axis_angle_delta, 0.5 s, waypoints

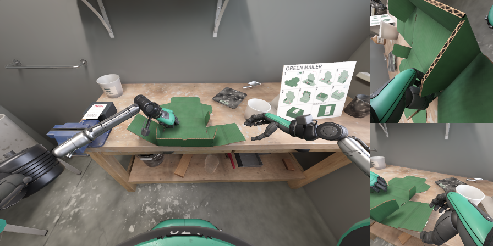R 443 -282 107, 10 58 -81, 99 4 15, 60, tips 15 9 124, 21 85 125, 4 84 125, -12 85 122, -28 86 110. L 557 104 21, 44 27 -85, -8 96 27, 9, tips 14 -52 119, 22 -59 121, 4 -93 122, -12 -87 122, -27 -70 109. Base. Head 0 43. Camera 102 -1 503, 70 0 -71, 0 -100 0

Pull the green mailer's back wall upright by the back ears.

right position: 0.2 0.0 -0.1; rotation: -0.11 0.99 -0.05 0.1; gripper: 6.0; thumb: 0.0 0.0 0.0; index: 0.0 -0.1 0.0; middle: 0.0 0.0 0.0; ring: 0.0 0.0 0.0; little: 0.0 0.0 0.0
left position: -0.2 0.3 -1.6; rotation: 0.74 0.67 -0.02 2.3; gripper: 0.0; thumb: 0.2 -0.5 -0.3; index: -0.1 0.4 -0.1; middle: 0.4 0.2 0.1; ring: 0.0 0.0 0.0; little: 0.0 0.0 0.0
base: 0.0 0.0 0.0
